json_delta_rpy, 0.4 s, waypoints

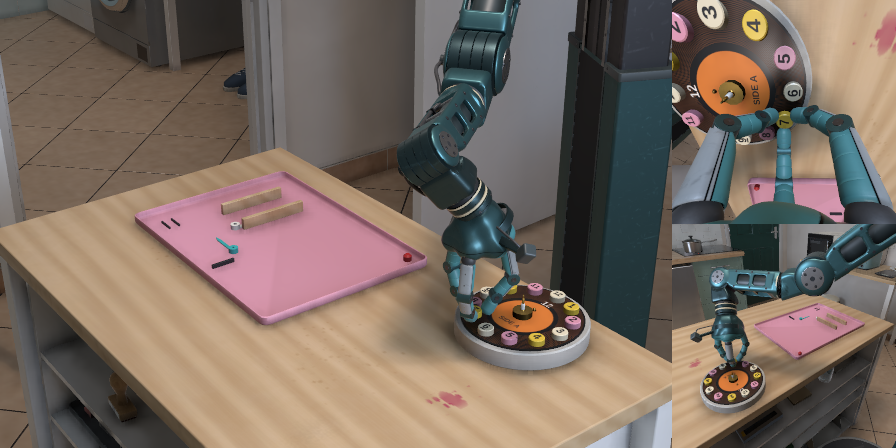R 269 453 54, 0 0 -100, 100 -7 0, 18, tips 0 -16 152, 15 9 152, -16 9 152. Base. Camera 684 1746 860, -15 -88 -45, -98 18 -2

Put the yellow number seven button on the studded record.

{"arm": {"position": {"x": 1.7, "y": -1.2, "z": -8.2}, "grip": 0.03, "thumb": {"thumb_x": 0.0, "thumb_y": 2.9, "thumb_z": -1.1}, "index": {"index_x": -3.8, "index_y": -2.9, "index_z": -1.9}, "middle": {"middle_x": 2.7, "middle_y": -1.8, "middle_z": -1.2}}}
